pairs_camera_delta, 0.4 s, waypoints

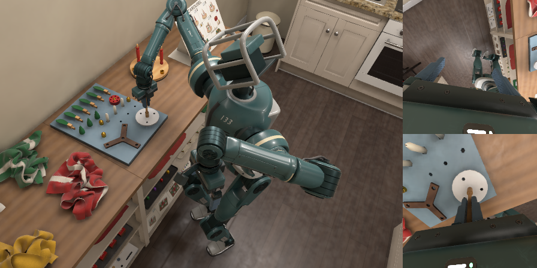R -261 -141 1507, -7 62 78, 70 -53 48, 9. L 6 150 886, -8 62 78, -43 -73 54, 110. Base. Camera 1232, 8 -62 -78

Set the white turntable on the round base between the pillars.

R: position x=+2 y=-19 z=-17 rotation rx=+0.1 ry=-0.6 rz=-0.8 grip=-9 | L: position x=+0 y=+0 z=+0 | base forward=+0 left=+0 turn_left=+0.0
